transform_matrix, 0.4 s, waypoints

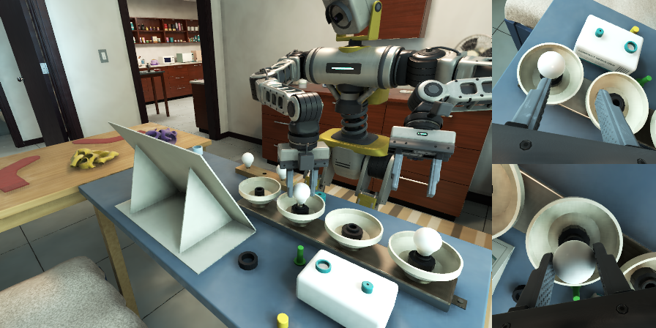R 486 102 112, -1 0 -100, -71 70 1, 43. L 431 323 178, 67 18 -72, 26 -97 0, 51. Base. Camera 999 422 450, -65 -65 -40, -69 72 -4
right matrix: -0.702 -0.712 -0.011 0.486 -0.712 0.702 0.002 0.102 0.006 0.009 -1.000 0.112; gripper: 0.043
left matrix: 0.697 0.258 0.669 0.431 0.187 -0.966 0.178 0.323 0.692 0.001 -0.722 0.178; gripper: 0.051
base: 0.000 0.000 0.000

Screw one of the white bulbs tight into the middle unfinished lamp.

right matrix: -0.889 -0.458 -0.010 0.487 -0.458 0.889 0.005 0.101 0.006 0.009 -1.000 0.112; gripper: 0.038
